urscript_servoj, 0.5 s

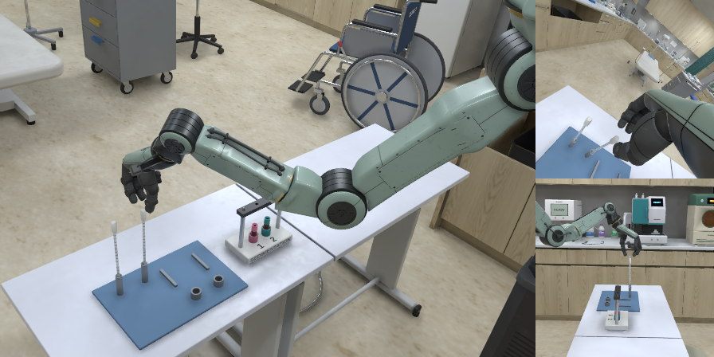R joints -40 35 81 -24 -87 38, 654 386 995, -1 -1 -100, 100 -6 -1, 29, tips 20 32 149, 31 79 150, 9 80 150, -13 48 79. Torso joints 711. Camera -179 942 1742, 54 -63 -56, -71 -69 9
servoj([-0.6941, 0.6051, 1.4115, -0.4268, -1.5269, 0.6660])
rq_move(192)
set_thumb([0.020, 0.032, 0.149])
set_index([0.031, 0.079, 0.150])
set_middle([0.009, 0.080, 0.150])
set_ring([-0.013, 0.048, 0.079])
set_torso([0.711])

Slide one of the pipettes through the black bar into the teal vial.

servoj([-0.6922, 0.5948, 1.4094, -0.4245, -1.5081, 0.6722])
rq_move(196)
set_thumb([0.020, 0.034, 0.149])
set_index([0.031, 0.078, 0.150])
set_middle([0.008, 0.079, 0.150])
